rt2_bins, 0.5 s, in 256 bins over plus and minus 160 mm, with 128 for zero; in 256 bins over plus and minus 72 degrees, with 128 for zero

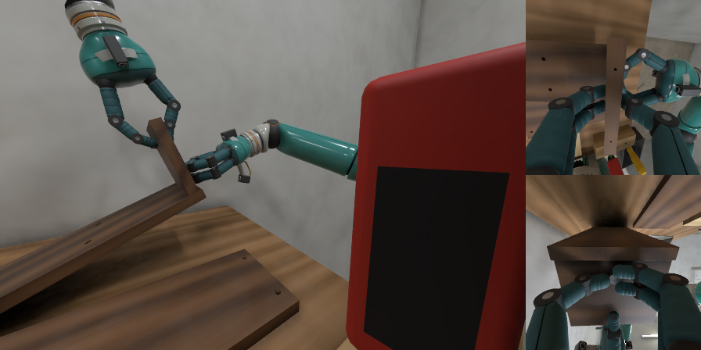R 532 -115 158, -5 93 -36, -100 -7 -5, 4, tips 0 -13 130, 12 7 131, -12 9 130. L 530 -80 224, 0 -39 -92, 1 -92 39, 9, tips 0 13 144, 12 -14 146, -12 -14 146. Base. Camera 174 -52 201, 82 -56 -14, -57 -83 0

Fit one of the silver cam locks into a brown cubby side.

0 128 128 128 128 128 128 197 128 118 128 128 141 129 128 138 128 128 128 128 128 128 128 255 128 128 128 128 128 128 128 129 127 128 128 128
